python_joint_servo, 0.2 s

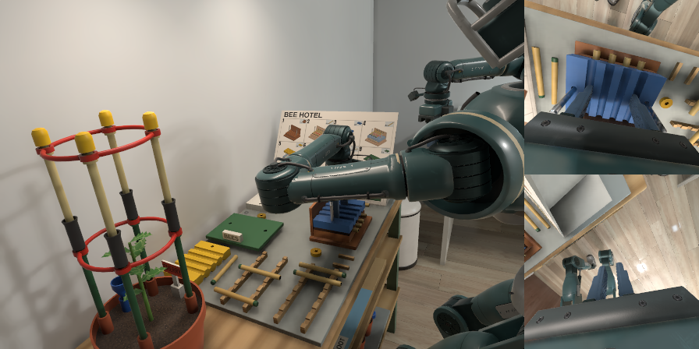R joints 118 63 -102 131 -72 91 65, 329 -228 194, 0 1 -100, 3 -100 -1, 18. L joints 80 38 -84 114 -98 93 -83, 401 121 81, 0 0 -100, -38 93 0, 64. Torso joints 304. Base. Camera -202 807 566, 75 -54 -37, -61 -78 -11
right.servo_j([2.053, 1.103, -1.787, 2.280, -1.261, 1.589, 1.129])
right.gripper.move(0.018)
left.servo_j([1.392, 0.667, -1.461, 1.983, -1.703, 1.621, -1.451])
left.gripper.move(0.064)
torso.move(0.304)
base.move(0.000, 0.000, 0.000)

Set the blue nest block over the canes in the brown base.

right.servo_j([2.052, 1.104, -1.788, 2.279, -1.261, 1.589, 1.128])
left.servo_j([1.377, 0.659, -1.473, 1.972, -1.716, 1.613, -1.453])
left.gripper.move(0.074)
